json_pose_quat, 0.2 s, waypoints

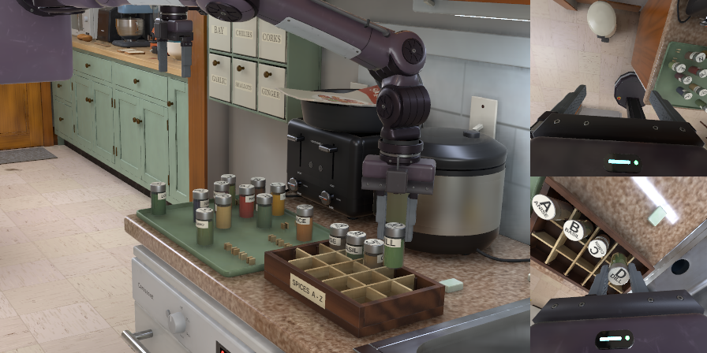R 480 -583 120, 0 0 -100, 68 -74 0, 33. L 510 241 292, 0 0 -100, 0 -100 0, 110. Base. Camera -370 -1468 527, 54 80 -25, 83 -55 1
{"right": {"position": [0.480, -0.583, 0.120], "rotation": [0.002, -0.932, -0.362, 0.000], "gripper": 0.033}, "left": {"position": [0.510, 0.241, 0.292], "rotation": [0.001, -1.000, 0.000, 0.001], "gripper": 0.110}, "base": [0.000, 0.000, 0.000]}

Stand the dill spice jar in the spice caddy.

{"right": {"position": [0.481, -0.583, 0.091], "rotation": [0.001, -0.932, -0.363, -0.001], "gripper": 0.022}, "left": {"position": [0.510, 0.241, 0.291], "rotation": [0.000, -1.000, 0.000, 0.000]}}
